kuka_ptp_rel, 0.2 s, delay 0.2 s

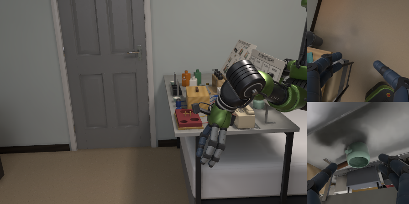R joints 53 -1 87 13 -39 -157, 428 -548 97, 46 15 -88, -32 95 0, 83, tips 0 -51 146, 12 49 147, -12 49 147. L joints 76 3 112 38 -109 61, 259 643 258, 17 43 -88, 68 -71 -22, 62, tips 0 40 145, 12 -39 147, -12 -39 147. Torso joints 771. Base. Camera -74 1301 654, 57 -76 -31, -81 -59 -4

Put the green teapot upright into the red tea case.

R: PTP_REL {A1 -1.57, A2 1.81, A3 -5.55, A4 -1.09, A5 3.96, A6 1.64}
R: GRIP(82.9)
L: PTP_REL {A1 0.05, A2 0.00, A3 0.00, A4 0.03, A5 -0.02, A6 -0.03}
